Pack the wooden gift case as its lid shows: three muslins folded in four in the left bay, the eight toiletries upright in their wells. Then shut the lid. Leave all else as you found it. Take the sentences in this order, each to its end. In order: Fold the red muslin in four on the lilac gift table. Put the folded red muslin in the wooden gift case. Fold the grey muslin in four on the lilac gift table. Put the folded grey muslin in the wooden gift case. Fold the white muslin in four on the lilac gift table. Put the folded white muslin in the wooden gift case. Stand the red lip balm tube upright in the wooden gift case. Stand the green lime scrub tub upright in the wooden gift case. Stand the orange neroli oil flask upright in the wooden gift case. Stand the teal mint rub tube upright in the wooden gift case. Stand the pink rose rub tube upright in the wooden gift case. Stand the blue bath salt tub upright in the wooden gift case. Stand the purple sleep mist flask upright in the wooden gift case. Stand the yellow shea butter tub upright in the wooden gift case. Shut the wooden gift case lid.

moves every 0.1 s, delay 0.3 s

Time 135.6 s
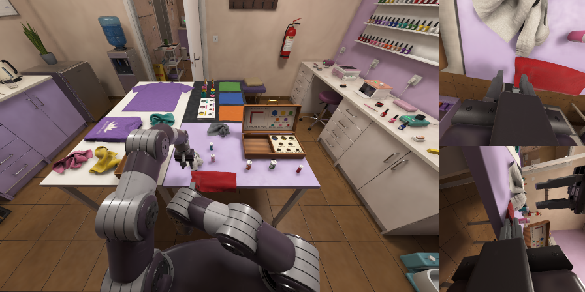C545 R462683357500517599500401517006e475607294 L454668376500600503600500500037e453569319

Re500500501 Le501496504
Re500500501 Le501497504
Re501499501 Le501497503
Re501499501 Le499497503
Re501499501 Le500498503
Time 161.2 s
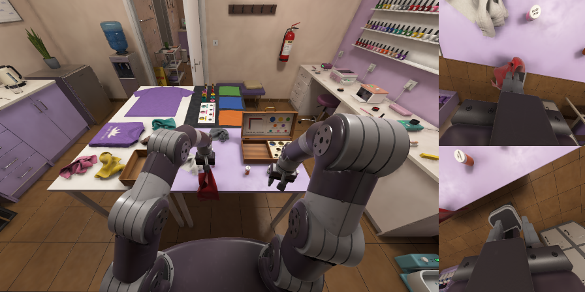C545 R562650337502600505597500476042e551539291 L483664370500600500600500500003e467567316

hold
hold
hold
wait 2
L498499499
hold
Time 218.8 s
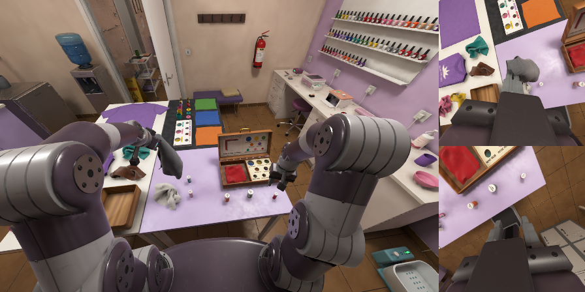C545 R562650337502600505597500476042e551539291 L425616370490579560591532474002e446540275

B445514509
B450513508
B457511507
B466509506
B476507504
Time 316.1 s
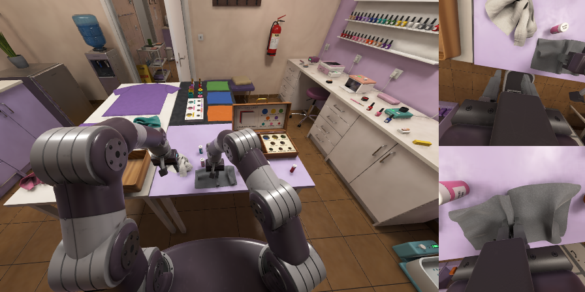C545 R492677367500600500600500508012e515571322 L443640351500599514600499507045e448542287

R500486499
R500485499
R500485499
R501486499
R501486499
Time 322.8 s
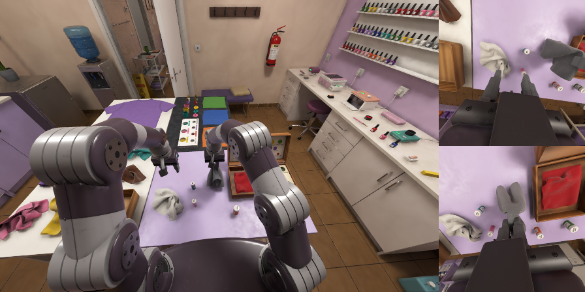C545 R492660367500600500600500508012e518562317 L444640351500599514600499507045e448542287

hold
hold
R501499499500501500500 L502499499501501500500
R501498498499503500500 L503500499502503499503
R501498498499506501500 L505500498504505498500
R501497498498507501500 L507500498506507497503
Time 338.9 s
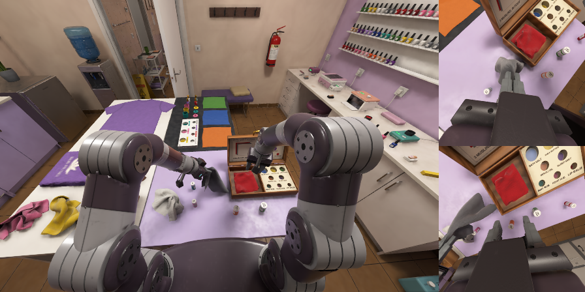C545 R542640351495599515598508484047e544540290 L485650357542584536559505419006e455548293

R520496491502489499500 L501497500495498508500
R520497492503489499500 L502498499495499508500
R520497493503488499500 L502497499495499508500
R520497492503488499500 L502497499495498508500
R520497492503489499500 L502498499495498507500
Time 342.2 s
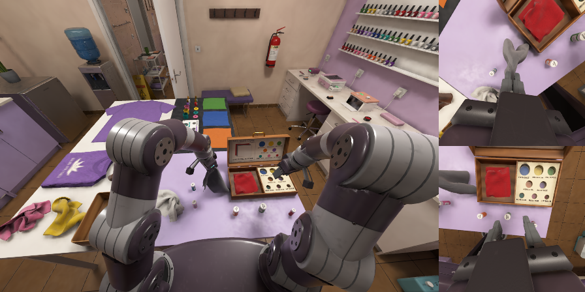C545 R566638343488597523595504532047e552537282 L488648357511598518563507422006e464546298

R499476498e500478500 L499477498e500479500
R499480499e501480501 L499479499e500480501
R499480499e501480501 L500479499e500480501
R499479499e500480501 L500479499e500480501
R500478498e500479500 L499478499e500479500
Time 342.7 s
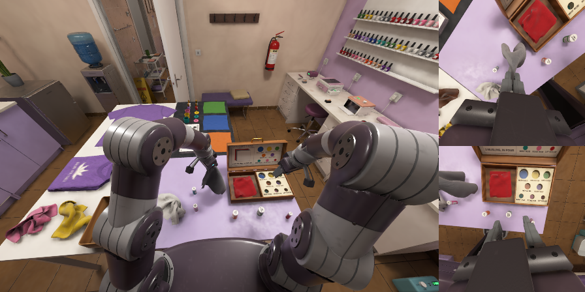C545 R566636343488597523595504532047e552537281 L488647357511598518563507422006e464545297

R499477498e500479500 L499478498e500479500
R499478499e500479501 L499478498e500479500
R499479499e501480501 L499479499e500480501
R499482499e501480502 L499481499e500481502
R499487499e502482504 L499487499e501483504
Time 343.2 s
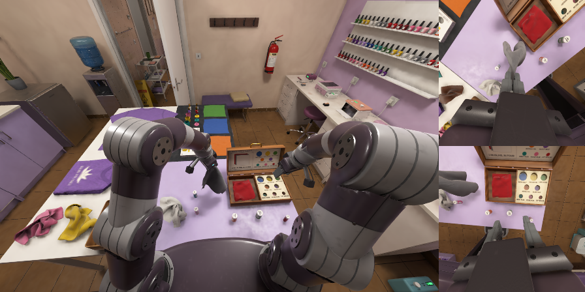C545 R566636343488597523595504532047e552537281 L488646357511598518563507422006e464545297

R499493499 L500494499
R500497499
hold
hold
L499498498
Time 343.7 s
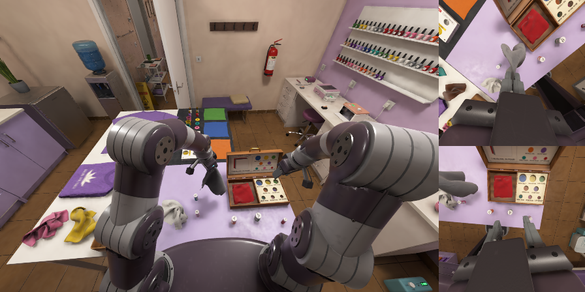C545 R566638343488597523595504532047e552537282 L488649357511598518563507422006e464546298

hold
hold
hold
hold
R495499498501499501500 L498497499500498500500
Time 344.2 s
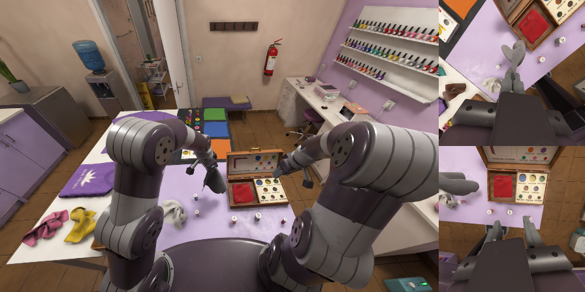C545 R566638343488597523595504532047e552537282 L488648357511598518563507422006e464546298

R490499498502498502500 L497495499500496499500
R484499499504496503500 L496493500500492499500
R478499500506494503500 L495492501500488499500
R475498500507494504500 L495491501501487498500
R474498500506493505500 L495490501501486498500
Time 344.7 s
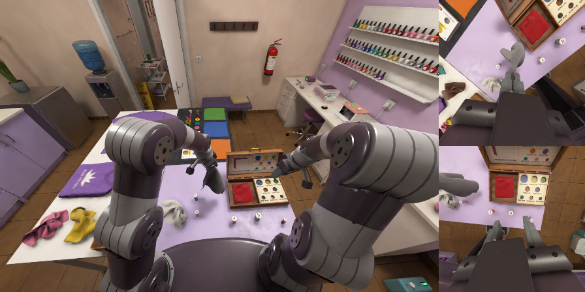C545 R563638343486596525594505534047e551537281 L487647357511598518566507425006e464545297

R473499500506493505500 L494490501500486498500
R473499501507493505500 L495489502500486498500
R473499501507493505500 L495490502500486499500
R473499500507493505500 L494490501500486499500
R473498499507493505500 L494490501501486499500
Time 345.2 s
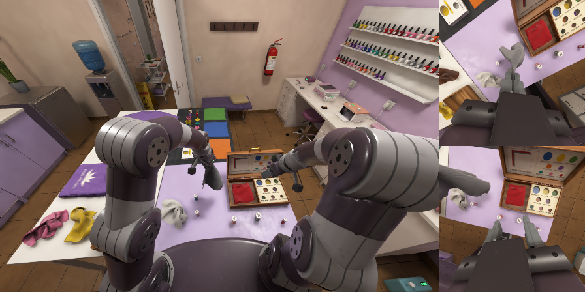C545 R549638344475591533588508546047e549537278 L485642359509597521583504445006e462543294

R473498499507493505500e498501499 L495490501501487499500
R473499499507492505500e498501502 L495490500500487498500
R474499499507492505500e498501503 L495490501500486498500
R473498500507493505500e498502503 L495490502501486499500
R473498500507493505500e498502504 L495490501501486499500
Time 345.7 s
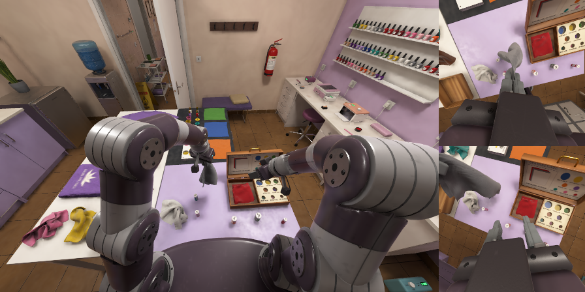C545 R534638345461582541580508560047e547538277 L482637360505597524596502471006e461542292

R473499499507493505500e498503506 L494490501500486498500
R473498499507493505500e498503507 L494490501500486498500
R473498499507492505500 L495491501501486499500
R473498499507492505500 L495491501501487499500
R473498499507493505500 L495490501500487498500
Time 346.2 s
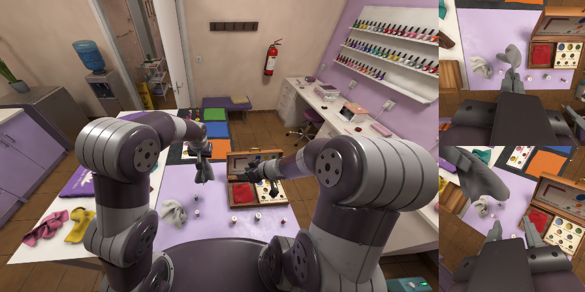C545 R521638345450574545572506570047e546539279 L479632361502597525600499495006e460541290

R474498499507493505500 L495490500500486498500
R474498499507493505500 L495490501501486499500
R476498499506494505500 L495491501501488499500
R482499498505495504500 L496493500500491499500
R488499499503496503500 L498495499500494499500
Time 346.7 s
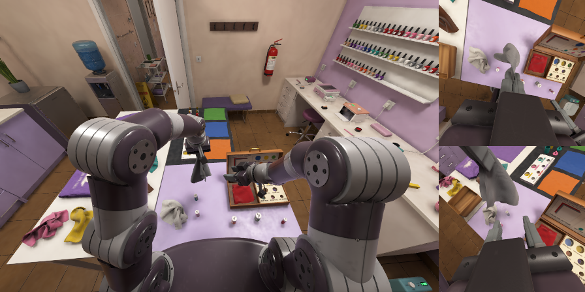C545 R506638345438564546561503579047e544543282 L477628362498597526598496522006e460540288

R494499499
L500499499500499500500
R500498498501500500500
hold
hold
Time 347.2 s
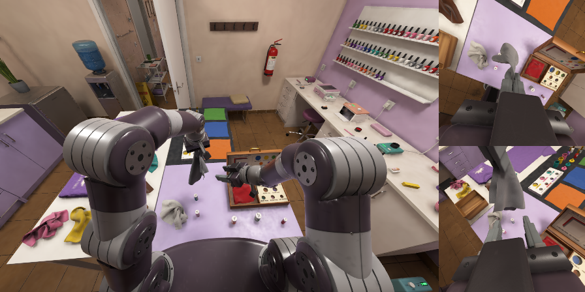C545 R500637345432558545555501583047e543545284 L475625363497597526594494534006e460540288

hold
hold
hold
hold
hold
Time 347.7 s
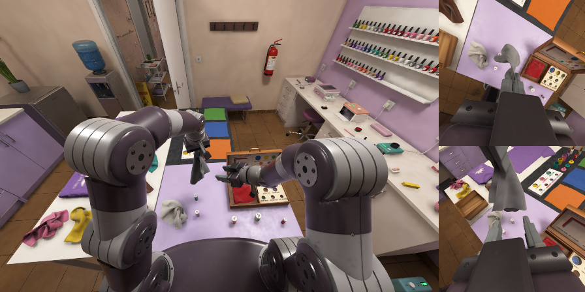C545 R500637345432557545555500583047e543545284 L475625363496597526594495534006e460540288

hold
hold
hold
hold
hold
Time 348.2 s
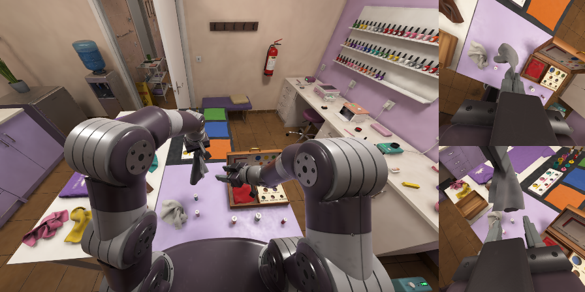C545 R500637345432557545555500583047e543545284 L475625363496597526594495534006e460540288

hold
hold
hold
hold
hold
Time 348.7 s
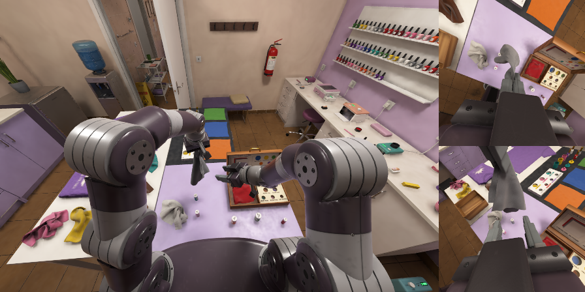C545 R500637345432557545555500583047e543545284 L475625363496597526594495534006e460540288

hold
hold
hold
hold
hold
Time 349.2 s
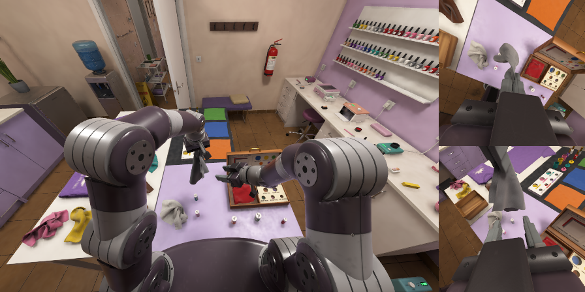C545 R500637345432557545555500583047e543545284 L475625363496597526594495534006e460540288

hold
hold
hold
R499501500 L499500499500498500500
R498503500 L498501499500495500500
R498506500500501501500 L498503499500491500500
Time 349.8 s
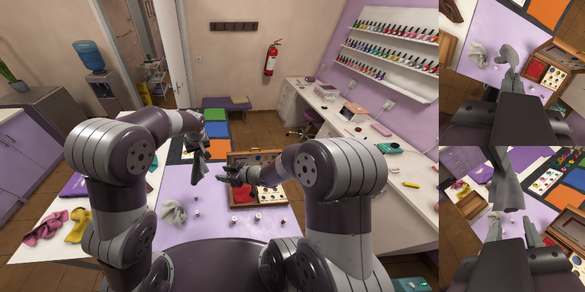C545 R500637345432557545555500583047e543545284 L475625363496597526594495534006e460540288

R497508501 L498505499500488500500
R496509501501501500500 L498506500500487500500
R496510501501501500500 L497506500501486500500
R497510501e497507511 L497506499501485500500
R497509501500501501500e497507512 L497506499500485500500
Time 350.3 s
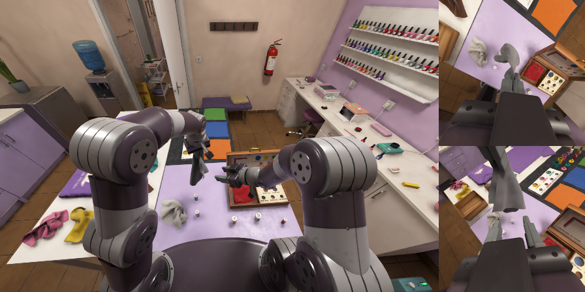C545 R498641346432557546556500583047e542547288 L474628363492597524586494550006e461541290

R496509502501502501500e496507511 L497506499500486500500
R496510501 L497506500500486501500
R496510501 L497506499500486501500
R496509501500501501500 L498506499500486500500
R496509501 L498505499501486500500
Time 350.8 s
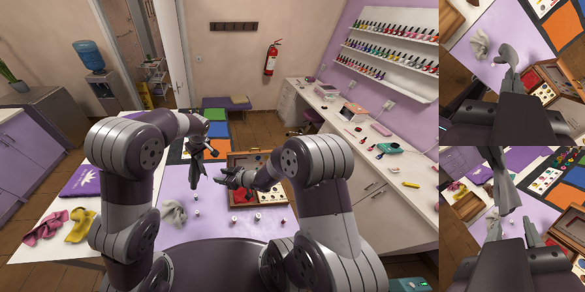C545 R496647347432556548558500581047e540551293 L473631364485597521569495572006e462543293

R497509501501501500500 L498505499500487500500
R498506501501501500500e498508500 L498504499500490500500e501502504
R498503500e499505498 L498502499500494500500
Re500502499 L499500498500497500500
hold
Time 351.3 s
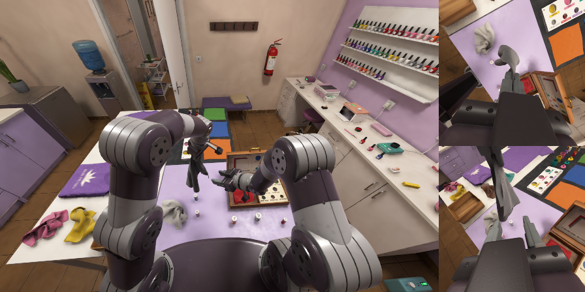C545 R495652349433555550559500581047e538556297 L472634364481597517551495586006e464545297

L500499499
hold
hold
hold
hold
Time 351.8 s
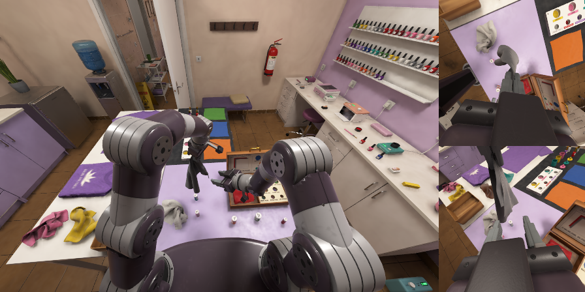C545 R494652349433555550560500580047e538556297 L472635364480597517547495588006e464545297

hold
hold
hold
hold
R497501500
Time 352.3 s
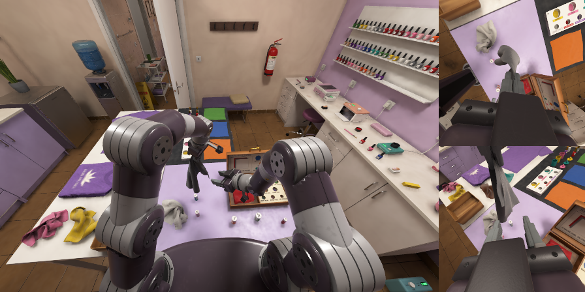C545 R494652349433555550560500580047e538556296 L472635364480597517547495588006e464545297

R494503501
R490506503e494508502 Le500499500
R487508504e493511501 Le499499501
R486508504e492510504
R487508504e493511503 Le500500500
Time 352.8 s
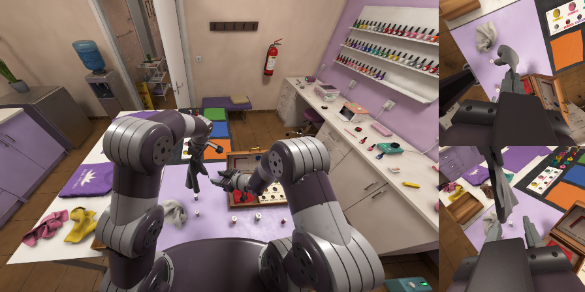C545 R492654350433555550559500580047e537558297 L472635364480597517547495588006e464545297

R490506505e495509502
R493504505501501500496e496507501 Le500500500
R496502504e497505501
R498500503500500500490e499502503
R501500504e501501503
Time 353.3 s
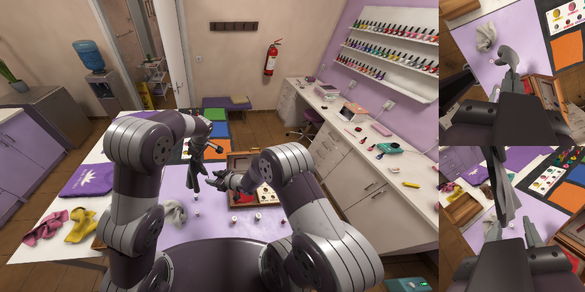C545 R486658353433554550560500580046e533563299 L472635364480597517547495588006e464545297

R503499504500500500493e503503500 Le500500500
R504499503
R504499503501500500492
R504500503
R503499503500500500500
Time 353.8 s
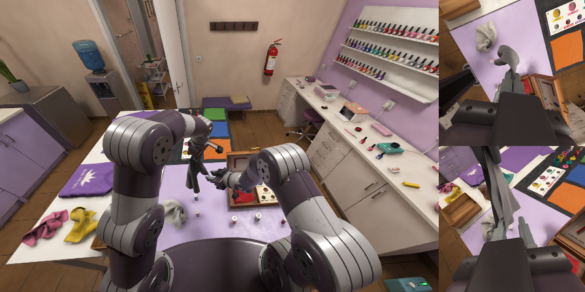C545 R486658356433554550560500580029e534564299 L472635364480597517547495588006e464545297

R501499503
R499499503
R496498503
R494498503500500500497
R495498502e499503496 Le500500501
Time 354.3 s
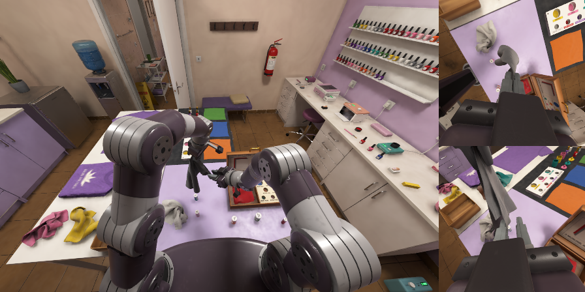C545 R487658358433554550560500580021e534565301 L472635364480597517547495588006e464545297

R497498501
R499499499
hold
R500499499500500500482
hold
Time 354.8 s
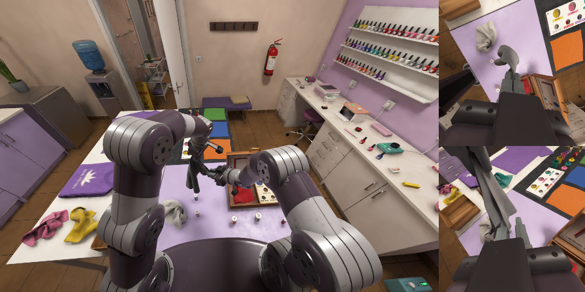C545 R485658360433554550560500580018e534566300 L472635364480597517547495588006e464545297

hold
R499500498
hold
hold
hold
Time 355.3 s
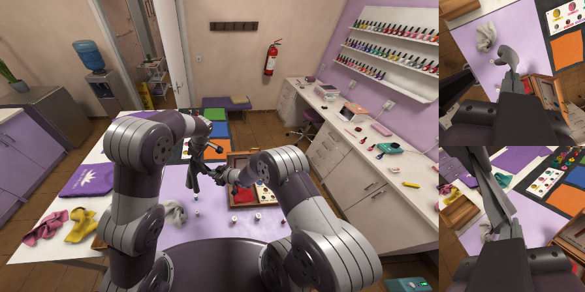C545 R485658360433554550560500580006e534566300 L472635364480597517547495588006e464545297

hold
R502497498
R504495497
R506493497
R508492496
R510491495
R509490495
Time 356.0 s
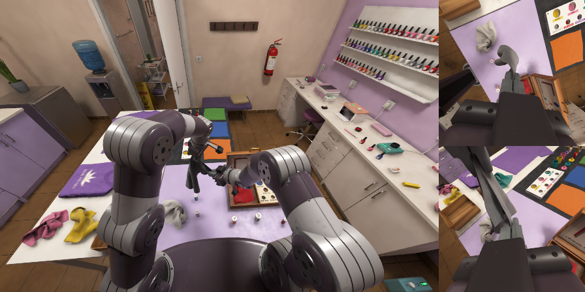C545 R487657359433554550560500580006e535565299 L472635364480597517547495588006e464545297

R507492497
R504496498
R502498498
hold
R500499499
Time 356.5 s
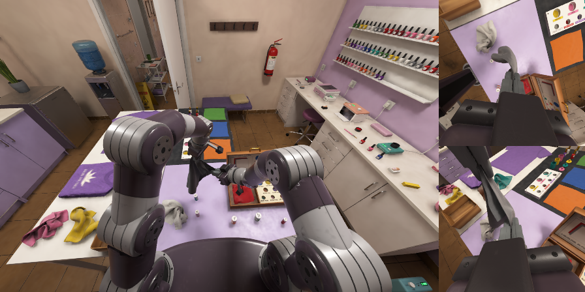C545 R491653358433554550560500580006e537561296 L472635364480597517547495588006e464545297

hold
hold
R500496499e500497499 L500495499e500496500
R500489499e500490499 L500488499e500489500
R500481498e500482500 L499481499e500482500
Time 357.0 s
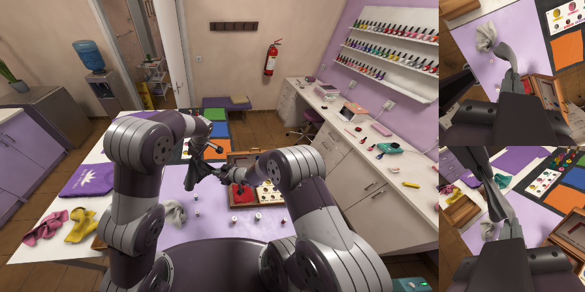C545 R491653357433554550560500580006e537561296 L472635364480597516547495588006e464545297

R500475498e500477499 L499475498e499478499
R500474499e500476498 L500473498e499478498
R500477499e500478499 L500476499e500480499
R500480499e500480500 L499480499e500481501
R500480499e500480501 L499480499e500480501
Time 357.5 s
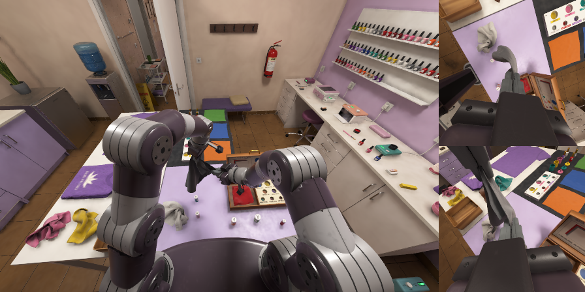C545 R491651357433554550560500580006e538559294 L472634364480597517547495588006e464544296

R500482499e500481502 L500482499e500480501
R500488498e499487504 L500488499e501484503
hold
hold
hold
